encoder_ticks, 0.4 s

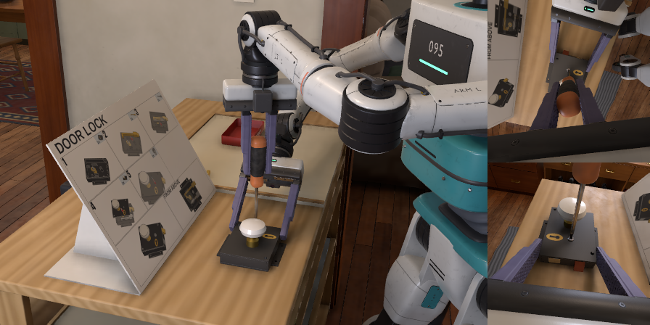R joints 38 57 -70 114 -110 24 -18, 441 -69 24, 37 73 -57, 89 -45 0, 95. L joints 85 1 -75 78 82 -103 162, 452 -51 173, 0 0 -100, -100 7 0, 29. Torso joints 383. Base. Camera 673 896 610, -18 -90 -40, -98 19 2
2478,2694,1249,3344,795,2324,1844,95,3018,2059,1189,2934,2983,874,3887,29,383,0,0,2048

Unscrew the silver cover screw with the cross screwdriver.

2478,2693,1249,3342,797,2323,1842,85,3063,2069,1151,2932,3041,902,3484,1,383,0,0,2048
